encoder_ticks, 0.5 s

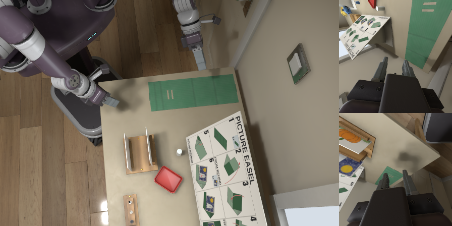R joints -15 9 26 122 79 18 22, 387 -32 141, 24 37 -90, -96 -7 -28, 40. L joints 26 20 17 116 -70 -31 -79, 514 292 186, 70 -20 -69, -49 57 -66, 42. Torso joints 667. Base. Camera 800 -161 1140, -22 24 -95, 67 74 3
1876,2148,2346,3432,2951,2248,2302,40,2347,2277,2238,3371,1248,1695,1148,42,667,0,0,2048

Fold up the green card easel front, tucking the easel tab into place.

1693,2286,2294,3329,2890,2054,2316,8,2394,2451,2118,3287,1052,1670,1696,9,667,0,0,2048
